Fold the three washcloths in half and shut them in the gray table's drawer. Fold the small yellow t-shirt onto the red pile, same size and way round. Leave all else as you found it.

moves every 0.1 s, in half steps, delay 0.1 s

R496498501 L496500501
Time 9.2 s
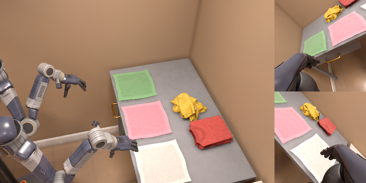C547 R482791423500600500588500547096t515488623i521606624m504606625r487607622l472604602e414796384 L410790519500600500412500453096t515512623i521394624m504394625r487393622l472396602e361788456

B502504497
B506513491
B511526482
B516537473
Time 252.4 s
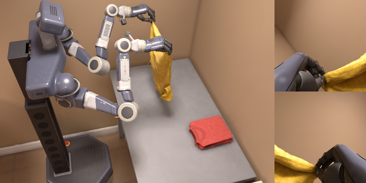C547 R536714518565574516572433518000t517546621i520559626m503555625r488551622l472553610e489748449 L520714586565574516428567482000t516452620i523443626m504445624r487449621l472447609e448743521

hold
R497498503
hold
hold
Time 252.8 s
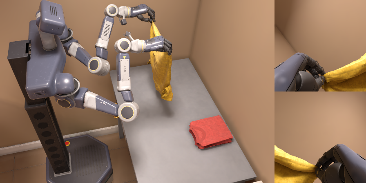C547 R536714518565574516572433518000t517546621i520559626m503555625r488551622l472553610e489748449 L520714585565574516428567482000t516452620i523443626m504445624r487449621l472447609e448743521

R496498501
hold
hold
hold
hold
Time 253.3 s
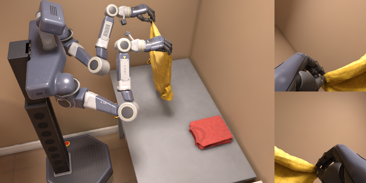C547 R536714518565574516572433518000t517546621i520559626m503555625r488551622l472553610e489748449 L520714585565574516428567482000t516452620i523443626m504445624r487449621l472447609e448743521

hold
hold
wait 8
B500497502
B501488510
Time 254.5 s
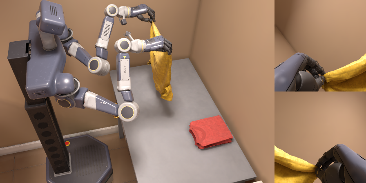C547 R536714518565574516572433518000t517546621i520559626m503555625r488551622l472553610e489748449 L520714586565574516428567482000t516452620i523443626m504445624r487449621l472447609e448743521

B503474522
B504461533
B505452540
B506449542
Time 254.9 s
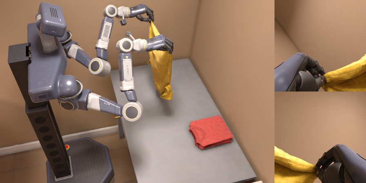C547 R539714519564574520571433523000t517546621i520559626m503555625r488551622l472553610e500748444 L518714585564574520429567477000t516452620i523443626m504445624r487449621l472447609e453743512

B506450541
B505457536
B504468528
R491496511 B502481517
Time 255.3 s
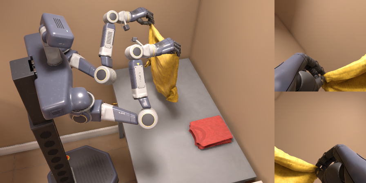C547 R547715515561574528568433531000t517546621i521559626m503555625r488551622l472553610e514748440 L518714578560574528432567469000t516452620i523443626m504445624r487449621l472447609e460743502

hold
hold
hold
hold
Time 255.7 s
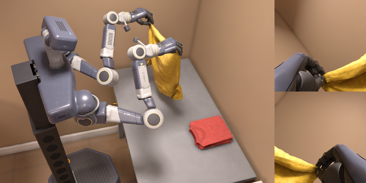C547 R546714517560574529567433533000t517546621i521559626m503555625r488551622l472553610e516748440 L516714580560574529433567467000t516452620i523443626m504445624r487449621l472447609e460743501

hold
hold
hold
hold
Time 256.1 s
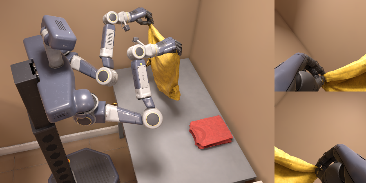C547 R547714516560574529567433532000t517546621i521559626m503555625r488551622l472553610e515748440 L517714579560574529433567468000t516452620i523443626m504445624r487449621l472447609e460743501

hold
hold
hold
hold
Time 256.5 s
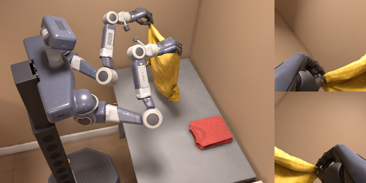C547 R547714517560574529567433532000t517546621i521559626m503555625r488551622l472553610e515748440 L517714579560574529433567468000t516452620i523443626m504445624r487449621l472447609e460743501

hold
hold
hold
R500498500500498500500 L495498497
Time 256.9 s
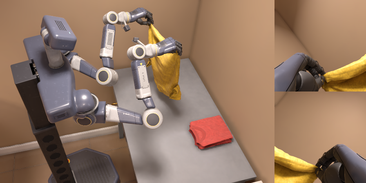C547 R547714517560574529567433532000t517546621i521559626m503555625r488551622l472553610e515748440 L517714579560574529433567468000t516452620i523443626m504445624r487449621l472447609e460743501

R514498498500490500500 L485498477500494500500
R529500494500480500500 L475500455499490502500
R537500490500476500500 L470498444499488502500
R537498490500476500500 L471498442499488502500
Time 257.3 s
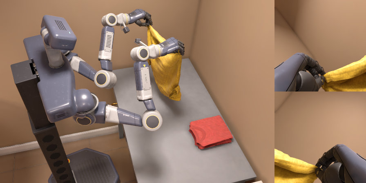C547 R551714516557575535564433539000t517546621i521559626m503555625r488551622l472553610e515752435 L513714573558575531434566464000t516452620i523443626m504445624r487449621l472447609e456747494

R533498493500476500500 L472500444499488502500
R531500493501478498500 L475500447497488503500e467522464
R528500494501480498500 L479500446497488503500e466518466
R525500491500484500500m501493497 L484502442499490502500
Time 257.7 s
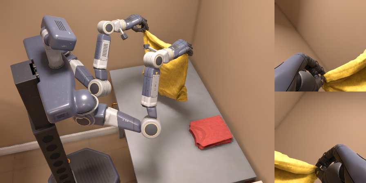C547 R559715515550574544556433549000t517546621i521559626m503555625r488551622l472553610e514756432 L508714560554577536437564457000t516452620i523443626m504445624r487449621l472447609e448752486

R520502490500486500500 L487502439499490502500l500501500
R518504491500486500500 L491504438497490503500
R518502491500486500500i499481492 L491504438497488505500
R518502491500488500500 L490502441497488505500
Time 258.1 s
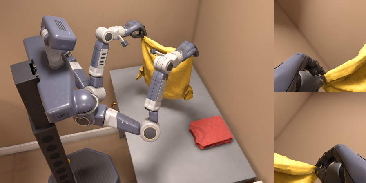C547 R564715513545575549550433556000t517546621i521559626m504555625r488551622l472553610e513758430 L506715546549578538439562451000t516452620i523443626m504445624r487449621l472448609e442758482

R516502489502488499500 L490502441497490503500
R516504489502486499500e498504492 L492504440497490503500
R516504491500486500500 L491504438499490502500
R515504494499486498500 L493504438499490502500
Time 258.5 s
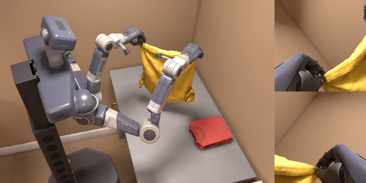C547 R569716510539574554544433560000t517546621i519559626m504555625r488551622l472553610e513759429 L505716533544580541442560445000t516452620i523442626m504445624r487449621l472448609e438761479

R509504495499488498500 L496506441497490503500e484496488
R508506498500490500500 L498506442495492504500
R504506499500490500500 L500506440495494504500
R502506499500488500500 L502506439495494504500
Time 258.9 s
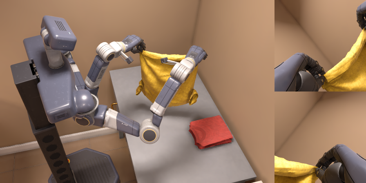C547 R572718509535574557538433564000t517546621i519559626m504555625r488551622l472553610e513759430 L504718519539582542445557439000t516452620i523442626m504446624r487449621l472448609e435760477

R502506499500488500500 L504506439495492504500
R502508499500488500500 L502506441495492504500e506486500
R502508501500490500500 L502508441495494504500e517492510
R504506501500490500500 L502508441495494504500e522488512
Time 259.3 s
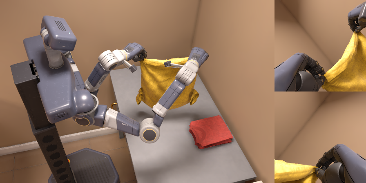C547 R573720509529574560532433567000t517546621i519559626m504555625r488551622l472553610e513759431 L505720506534584541447554435000t516452620i523442626m504446624r487449621l472448609e436758477

R504506499500488500500 L504508441495494505500e521476509
R502506499500490500500 L503506445497494503500e516476506
R498504501500494500500 L499504467499496502500e512484505
L495500489498498501500
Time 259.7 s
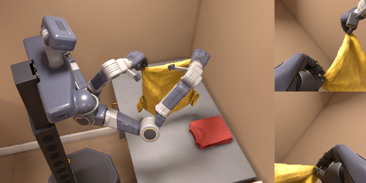C547 R574722509525574562528433569000t517546621i519559626m504555625r488551622l472553610e513759432 L507722493530586541449551431000t516452620i523442626m504446624r487449621l472448609e439754479

hold
hold
hold
hold
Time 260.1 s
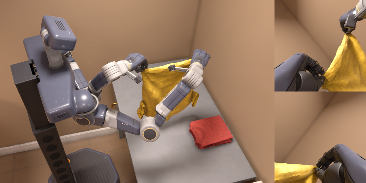C547 R574722509524574563527433569000t517546621i519559626m504555625r488551622l472553610e513759432 L506722493530586540449550430000t516452620i523442626m504446624r487449621l472448609e439754479

hold
hold
hold
hold
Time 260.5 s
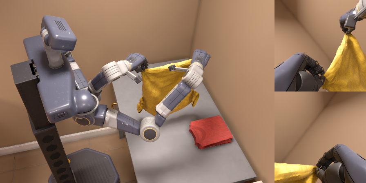C547 R574722509524574563527433569000t517546621i519559626m504555625r488551622l472553610e513759432 L506722493530587540449550430000t516452620i523442626m504446624r487449621l472448609e439754479

hold
hold
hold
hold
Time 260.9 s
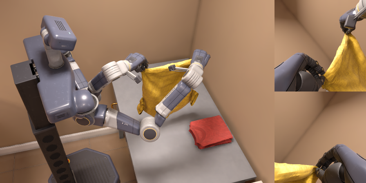C547 R574722509524574563527433569000t517546621i519559626m504555625r488551622l472553610e513759432 L506722493530587540449550430000t516452620i523442626m504446624r487449621l472448609e439754479

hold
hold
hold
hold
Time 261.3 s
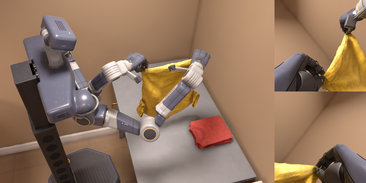C547 R574722509524574563527433569000t517546621i519559626m504555625r488551622l472553610e513759432 L506722493530587540449550430000t516452620i523442626m504446624r487449621l472448609e439754479

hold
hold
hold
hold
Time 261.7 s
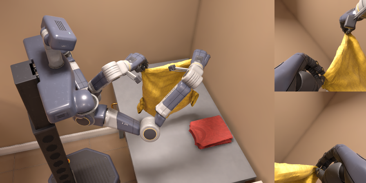C547 R574722509524574563527433569000t517546621i519559626m504555625r488551622l472553610e513759432 L506722493530587540449550430000t516452620i523442626m504446624r487449621l472448609e439754479

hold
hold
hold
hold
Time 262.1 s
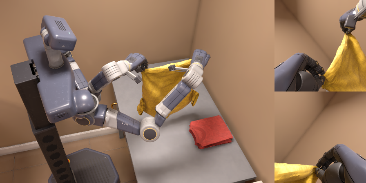C547 R574722509524574563527433569000t517546621i519559626m504555625r488551622l472553610e513759432 L506722493530587540449550430000t516452620i523442626m504446624r487449621l472448609e439754479

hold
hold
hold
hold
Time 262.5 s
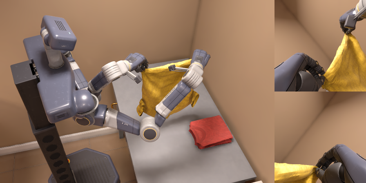C547 R574722509524574563527433569000t517546621i519559626m504555625r488551622l472553610e513759432 L506722493530587540449550430000t516452620i523442626m504446624r487449621l472448609e439754479

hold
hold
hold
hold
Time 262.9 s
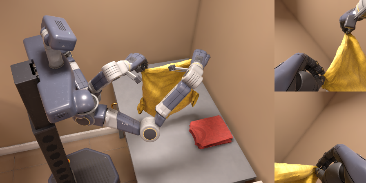C547 R574722509524574563527433569000t517546621i519559626m504555625r488551622l472553610e513759432 L506722493530587540449550430000t516452620i523442626m504446624r487449621l472448609e439754479

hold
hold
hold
R495518505 L496518507e491516496
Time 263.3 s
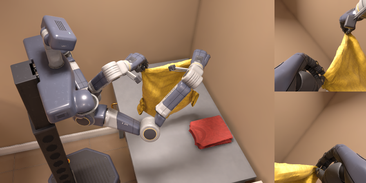C547 R574722509524574563527433569000t517546621i519559626m504555625r488551622l472553610e513759432 L506722493530587540449550430000t516452620i523442626m504446624r487449621l472448609e439754479

R494538510 L495538512e479532491
R495544512501498498500 L495546512500498500500e475534491
R495542512 L493544512e475532492
R492542517502498499500 L492542515e481536499
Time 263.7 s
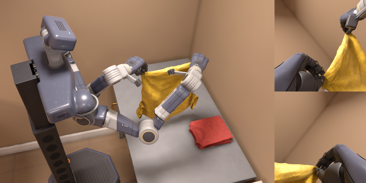C547 R573731511524573563526432569000t517546621i519559626m504555625r488551622l472553610e511766433 L506731495529587540449550430000t516452620i523442626m504446624r487449621l472448609e434761477

R491540521 L491538521500498500500
R490536530500498500500 L490534530
R488530539500496500500 L488532539500496500500
R487526543501496498500 L487528543500496500500
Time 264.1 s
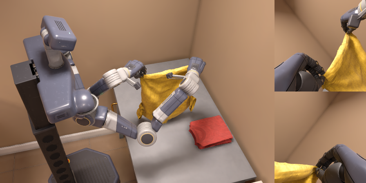C547 R572739517523573564525432569000t517546621i519559626m504555625r488551622l472553610e509772435 L504739501529587541451550429000t516452620i523442626m504446624r487449621l472448609e432770479

R486526546 L486526546500496500500
R484526546502498499500 L486524547
R484524546502496499500 L486524546500496500500
R488524545e496510516 L485526544
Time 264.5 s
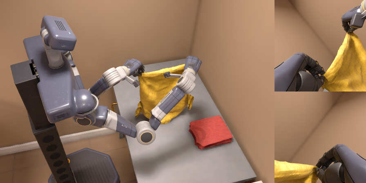C547 R569745527522572566523431568000t517546621i519559626m504555625r488551622l472553610e508777440 L502745511528587541452550428000t516452620i523442626m504446624r487449621l472448609e432778483

R489526543502498499500 L487526543500498500500e491526513
R488526539502498499500 L487526541499498502500
R486526539 L486528539499496502500
R486528539502498499500 L489528541498496501500
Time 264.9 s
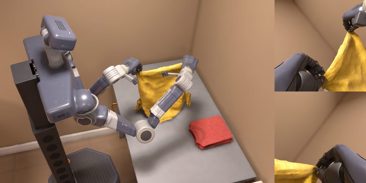C547 R567751536522571567522430568000t517546621i519559626m504555625r488551622l472553610e506779443 L500751520526587541453549426000t516452620i523442626m504446624r487449621l472448609e430783486

R489528541502496499500 L489526541498498501500
R488526539 L488526539498498501500
R487526537 L487528537498498501500
R487528535 L487528537498498501500
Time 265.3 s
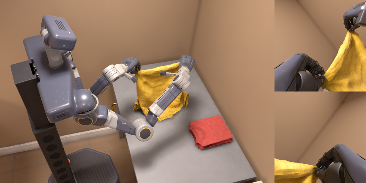C547 R565758544520571568521429568000t517546621i519559626m504555625r488551622l472553610e504782448 L498758528525588540454547425000t516452620i523442626m504446624r487449621l472448609e428789490

R487528537 L489528536497500503500
R489530534 L489528534497500503500
R489530534 L489530534
R489528534 L489530534498500501500e489520513
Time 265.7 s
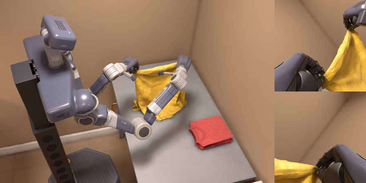C547 R564764552520571568521429568000t517546621i519559626m504555625r488551622l472553610e502784452 L496764536523589539453545424000t516452620i523442626m504446624r487449621l472448609e427794494

R489528534 L489530534496500501500
R490530532 L488530532496500501500
R488530532 L489530534
R489530534 L489530534497498503500
